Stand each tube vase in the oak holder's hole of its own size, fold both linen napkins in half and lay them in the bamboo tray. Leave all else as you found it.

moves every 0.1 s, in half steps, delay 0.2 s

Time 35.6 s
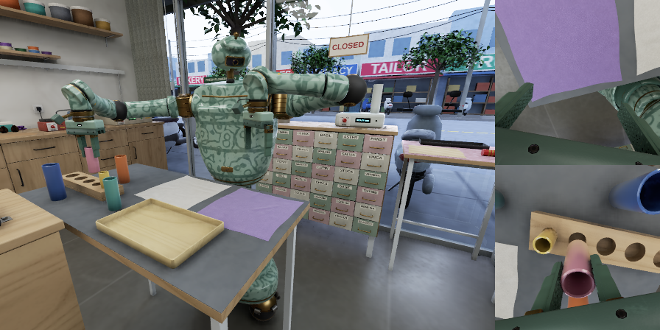C516 R356553454500600501401500510033e348515524 L506543438500600500450500587110e579495440

hold
hold
R501498503
R501500503500500500504
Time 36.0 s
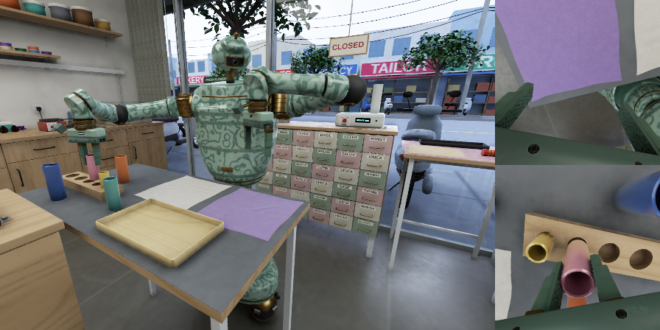C516 R356557454500600500400500509033e348517524 L506543438500600500450500586110e579495440

R502506504
R502516504
R502524504
R502528504
R501532503
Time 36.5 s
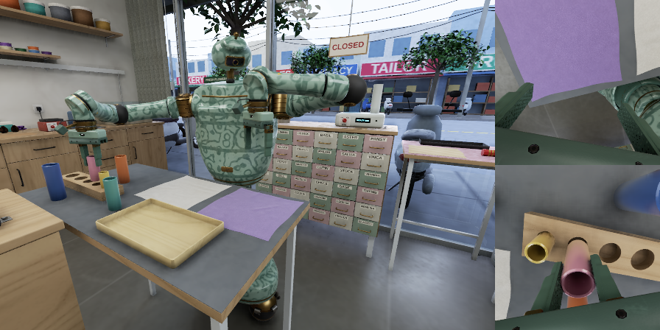C516 R356559454500600500400500509034e348518525 L506543438500600500450500586110e579495440

R501530503
R502526501
R500520500
R500510500
